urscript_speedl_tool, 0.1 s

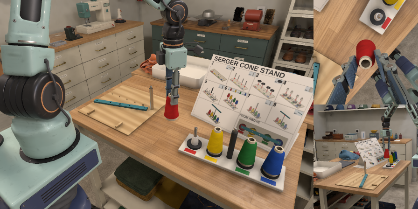R 44 381 646, -1 100 0, 28 0 -96, 39. Base. Camera 597, -1 54 84, 100 3 0

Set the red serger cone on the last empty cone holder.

speedl(in_tool([0.190, 0.170, -0.006, 0.00, 0.00, 0.00]), a=5)
rq_move(203)
set_base([0.000, 0.000, 0.00])
